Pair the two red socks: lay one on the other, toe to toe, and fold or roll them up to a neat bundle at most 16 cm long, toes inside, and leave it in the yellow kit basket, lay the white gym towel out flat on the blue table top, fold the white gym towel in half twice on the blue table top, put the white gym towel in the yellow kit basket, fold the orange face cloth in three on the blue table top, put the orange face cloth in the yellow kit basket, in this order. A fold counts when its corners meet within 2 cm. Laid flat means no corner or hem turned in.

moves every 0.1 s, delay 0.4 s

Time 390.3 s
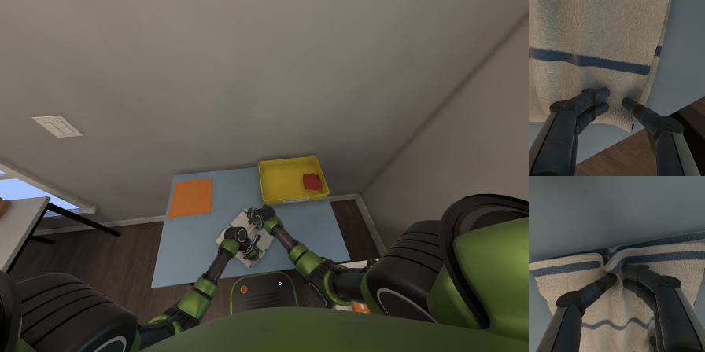C556 R491742334501600500577499437005t500492644i512514646m488515646e551655258 L487742292498600502580503439017t500515645i512482647m488482647e441654229 E492556

Lt500510503i500503500
Lm500503500
Lt500510503i500503500m500503500
hold
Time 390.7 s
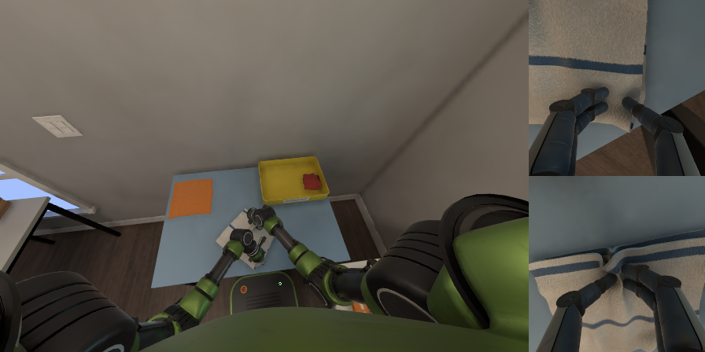C556 R491742334501600500577499437005t500492644i512514646m488515646e551655258 L492742290498600502579503439018t500516645i512481647m488481647e441654230 E492556

L503505497
L507505495t500510503i500503500m500503500
L511506493i500503499
L514506492
L513506492498501499500m500502499
L510506493t500510502
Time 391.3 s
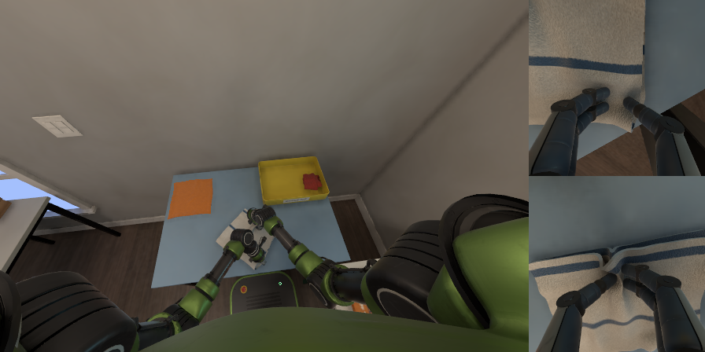C556 R491742334501600500577499437005t500492644i512514646m488515646e551655258 L492742290498600502579503439018t500517645i512482647m488482647e441654230 E492556

hold
Lt500511503
L501506496500500500500
hold
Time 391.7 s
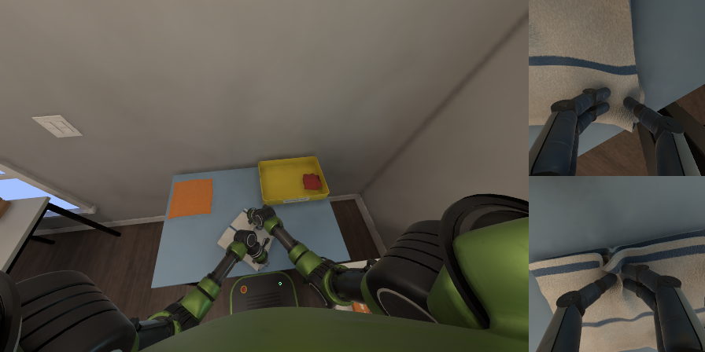C556 R491742334501600500577499437005t500492644i512514646m488515646e551655258 L496742289498600501579502439017t500517645i512483647m488483647e441654230 E492556

hold
L501496496t500512502i500501499m500499500
L499486497t500512503
L492480499m500499501
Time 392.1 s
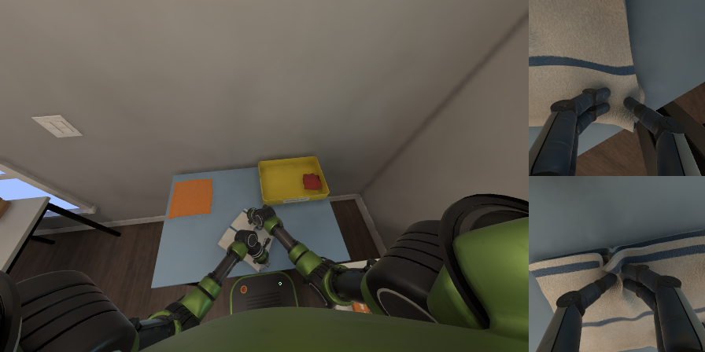C556 R491742334501600499577499437005t500492644i512514646m488515646e551655258 L497742288499600501579502439017t500518645i512483647m488484646e441654231 E492556

L483479504t500504501i500499501m500499501
L469486509t500494498i500498501m500499500
L458495513t500491498
L451500516t500491498
